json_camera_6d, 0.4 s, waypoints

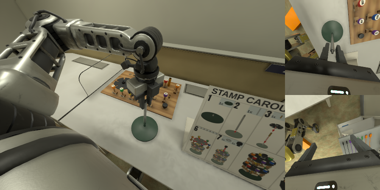R 496 395 -124, 0 71 70, 85 37 -37, 110. L 11 33 363, 1 71 70, 80 -43 43, 22. Base. Head 31 45. Camera 476, 0 -71 -70
{"right": {"position": [0.496, 0.395, -0.124], "rotation": [0.522, -0.599, 0.607, 0.853, 0.367, -0.371], "gripper": 0.110}, "left": {"position": [0.011, 0.033, 0.363], "rotation": [-0.604, -0.559, 0.569, 0.797, -0.428, 0.426], "gripper": 0.022}, "base": [0.000, 0.000, 0.000], "head": [0.549, 0.779]}

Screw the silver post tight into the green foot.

{"right": {"position": [0.496, 0.395, -0.124], "rotation": [0.522, -0.599, 0.607, 0.853, 0.367, -0.371], "gripper": 0.110}, "left": {"position": [0.011, 0.033, 0.363], "rotation": [-0.603, -0.559, 0.569, 0.798, -0.427, 0.425], "gripper": 0.009}, "base": [0.000, 0.000, 0.000], "head": [0.547, 0.779]}
